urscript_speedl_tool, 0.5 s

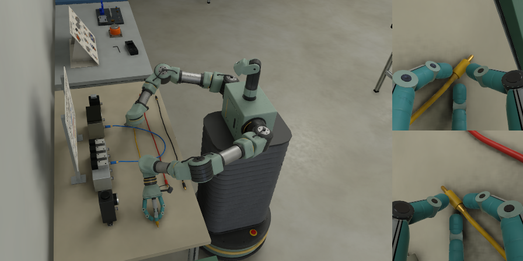R -295 1383 1593, -21 71 67, 20 70 -68, 22, tips 0 -21 147, 17 7 146, -17 7 146. L -105 1383 936, 19 71 -68, 19 -71 -68, 22, tips 0 20 146, 16 -7 146, -17 -7 146. Base. Camera 1400, 4 67 74, 100 -6 0

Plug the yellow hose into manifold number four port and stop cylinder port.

speedl(in_tool([-0.001, 0.001, 0.000, 0.00, 0.00, 0.00]), a=5) # right
rq_move(203) # right
set_thumb([0.000, 0.000, 0.000]) # right
set_index([0.003, 0.009, 0.002]) # right
set_middle([-0.002, 0.007, 0.001]) # right
speedl(in_tool([-0.001, 0.000, 0.001, 0.00, 0.00, 0.00]), a=5) # left
rq_move(254) # left
set_thumb([0.000, 0.000, 0.000]) # left
set_index([-0.036, 0.019, -0.015]) # left
set_middle([0.031, 0.019, -0.014]) # left
set_base([0.000, 0.000, 0.000])
